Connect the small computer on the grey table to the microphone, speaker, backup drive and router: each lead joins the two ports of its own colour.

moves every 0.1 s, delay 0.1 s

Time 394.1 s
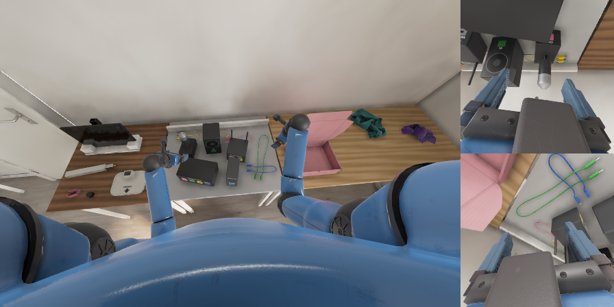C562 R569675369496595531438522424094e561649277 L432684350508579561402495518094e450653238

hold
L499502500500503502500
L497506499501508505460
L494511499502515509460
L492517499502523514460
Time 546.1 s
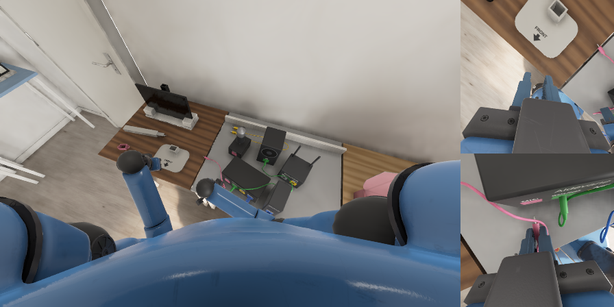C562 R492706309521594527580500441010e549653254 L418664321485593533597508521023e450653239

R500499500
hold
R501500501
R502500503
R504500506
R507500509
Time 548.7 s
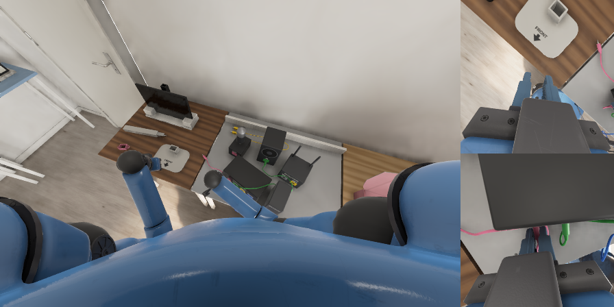C562 R498706318520594528580501440010e551653254 L418664321485593533597508521023e450653238

hold
hold
R500499496
R498499496 L500499499500500500477
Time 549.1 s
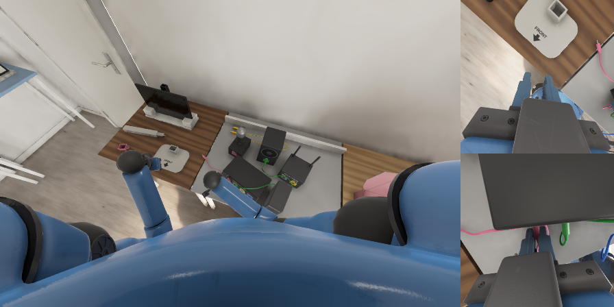C562 R498706318520594528580500440010e550653254 L418664321485593533597508521023e450653238

R496499494
R493499492 L501500499
R492499491 L504502500500501499500
R493499493 L510505501499502497500
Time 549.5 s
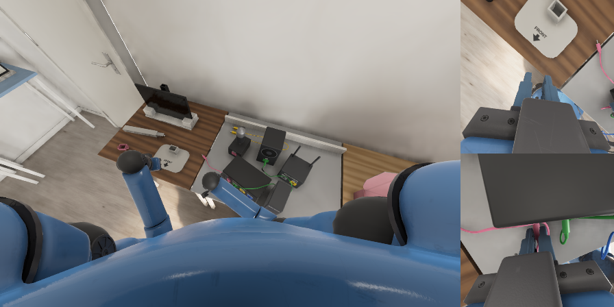C562 R496706317521594528580500440010e549653254 L418664320485593533597508521014e450653238

R495499496 L523512505497503494500
R498500498 L537518508496505490500
L546520510495507488500
L550520511495508487500
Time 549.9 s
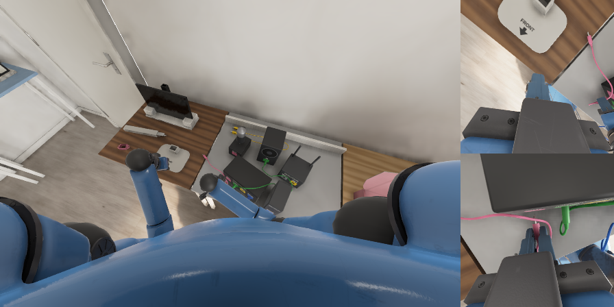C561 R495706315521594528580500440010e549653255 L429669323496595530599500516000e450653239

L553518511494508485500
L553516510493508484500
L554513511493508483500
L555511511492508482500
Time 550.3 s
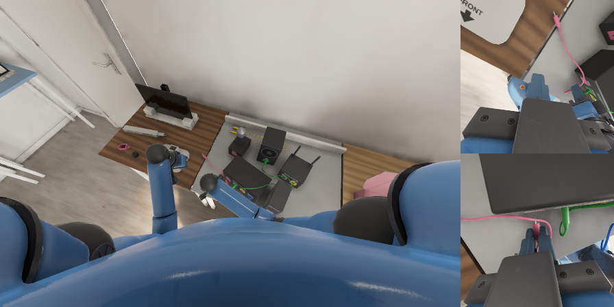C562 R495706315521594528580500440010e549653255 L454678329522596519597476504000e449653246

L555508510490509482500
L556505508489509481500
L557503505488510480500
L556502503488511480500
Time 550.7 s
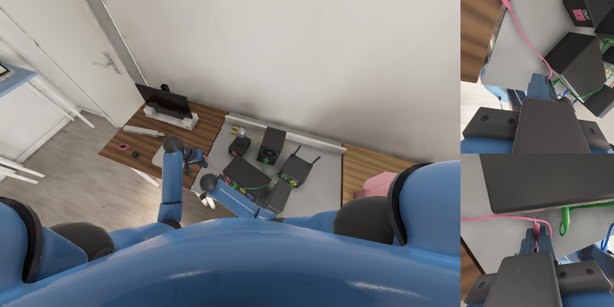C562 R495706315521594528580500440010e549653255 L476682332546589502589454498000e450652254

L553501505489510481500
L549501507491509482500
L536501508494506486500
L522501506497503491500
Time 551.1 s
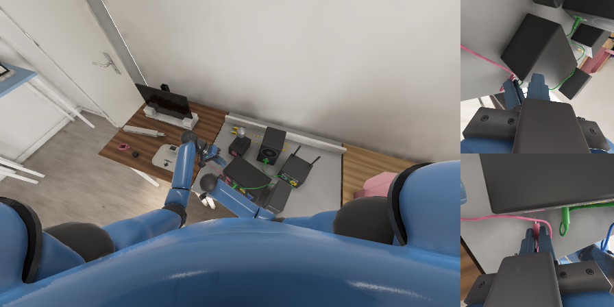C562 R495706315521594528580500440010e549653255 L501683335569569478570429495000e453648270

L510500503499501495500
hold
L500499500
hold
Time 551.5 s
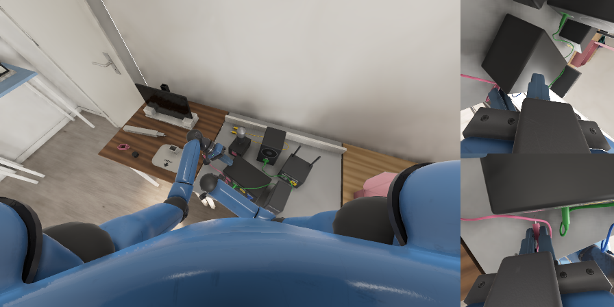C562 R495706315521594528580500440010e549653255 L505683336573564475565424495000e453648271

hold
R498498498500497501500
R496495494499493502500
R494490490496487503500
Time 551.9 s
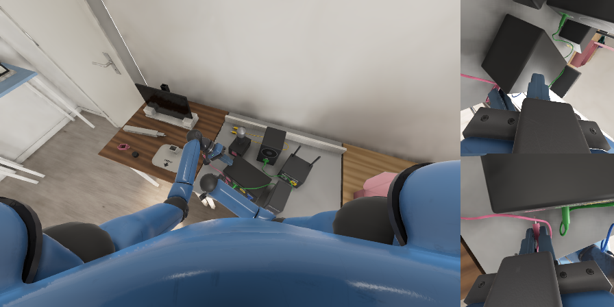C562 R494706315520594528581500442010e549653254 L505683336573564476565424495000e453648271

R493486488494481503500
R496484490492476503500
R500484492490473503500
R502484493490472504500
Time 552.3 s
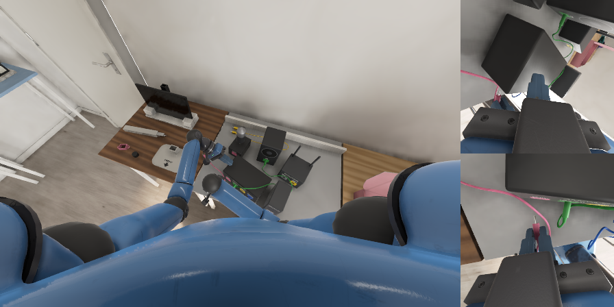C561 R492699310506597522596500472010e554653252 L505683337573564476565424495000e453648271

R503484494491471504500
R503484494492471505500
R503483494493471506500
R503483494494472506500
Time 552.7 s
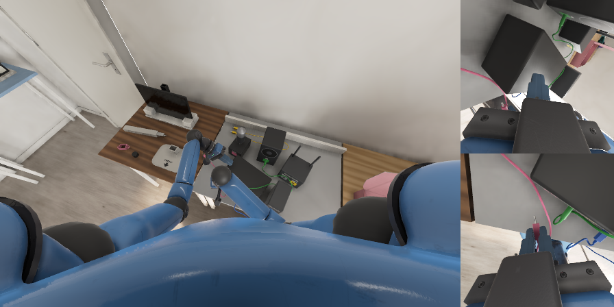C562 R493693307494599510599505510010e555653251 L505683336573564476565424495000e453648271

R502485495495474507500
R502489497496480506500
R502493498498488503500
R500496498499494501500
